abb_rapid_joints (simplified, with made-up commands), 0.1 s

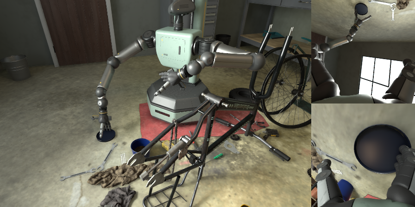R joints 55 41 -85 63 -38 -7 -111, 639 -280 47, 33 23 -92, -76 -52 -40, 126, tips 0 -90 136, 23 88 138, 0 87 138, -23 88 138. L joints 89 73 -80 124 -40 19 -4, 514 127 501, 29 -79 -54, 93 37 -5, 126, tips 0 102 125, 23 -101 129, 0 -101 129, -23 -102 129. Torso joints 114. Camera 1340 685 1002, -70 -49 -53, -56 83 -2
T_ROB_R: MoveAbsJ [55.3,40.6,-85.3,63.5,-38.4,-7.0,-110.9], v10, fine, tool0;
T_ROB_R: g_MoveTo 126.1;
T_ROB_R: Set_thumb [0.0,-89.7,136.3];
T_ROB_R: Set_index [23.0,87.6,137.8];
T_ROB_R: Set_middle [0.0,87.5,138.1];
T_ROB_R: Set_ring [-23.0,87.6,137.8];
T_ROB_L: MoveAbsJ [88.7,72.6,-80.1,123.7,-40.3,18.7,-3.7], v10, fine, tool0;
T_ROB_L: g_MoveTo 126.1;
T_ROB_L: Set_thumb [0.0,102.0,125.0];
T_ROB_L: Set_index [23.0,-101.4,129.2];
T_ROB_L: Set_middle [0.0,-101.1,129.4];
T_ROB_L: Set_ring [-23.0,-102.5,129.0];
Set_torso [113.7];

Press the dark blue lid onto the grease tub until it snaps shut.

T_ROB_R: MoveAbsJ [54.8,42.5,-85.6,66.6,-39.3,-8.6,-109.9], v150, fine, tool0;
T_ROB_R: Set_thumb [0.0,-89.6,135.6];
T_ROB_R: Set_index [23.0,87.6,138.2];
T_ROB_R: Set_middle [0.0,87.7,137.9];
T_ROB_R: Set_ring [-23.0,87.5,137.6];
T_ROB_L: Set_thumb [0.0,102.3,124.8];
T_ROB_L: Set_index [23.0,-102.4,128.2];
T_ROB_L: Set_middle [0.0,-102.1,128.4];
T_ROB_L: Set_ring [-23.0,-101.8,129.8];
